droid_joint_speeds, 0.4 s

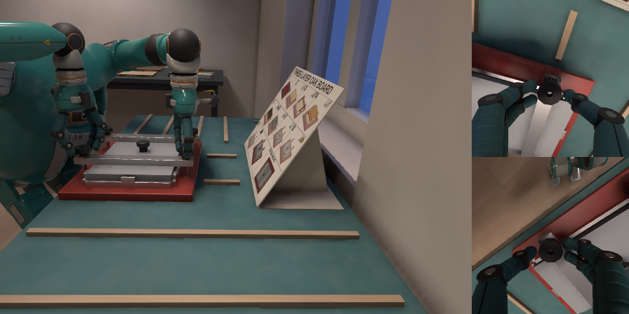R joints 107 90 -59 140 108 -91 -4, 350 -226 911, 1 0 -100, 18 98 0, 39, tips 0 -29 146, 12 27 147, -12 28 147. L joints 131 7 -78 32 -81 94 1, 574 -134 910, 0 0 -100, 60 -80 0, 38, tips 0 28 145, 12 -27 146, -12 -27 147. Torso joints 366. Base. Camera 927 -777 1178, -31 88 -36, 94 34 4

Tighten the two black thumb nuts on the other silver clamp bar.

[-0.12, -0.04, 0.12, -0.01, -0.02, -0.04, -2.12, 0.69, 0.000, 0.000, 0.000, 0.000, 0.000, 0.000, 0.000, 0.000, 0.000, 0.00, 0.01, -0.05, 0.01, 0.05, -0.03, 2.14, 0.69, 0.000, 0.000, 0.000, 0.000, 0.000, 0.000, 0.000, 0.000, 0.000, 0.004, 0.000, 0.000, 0.000]
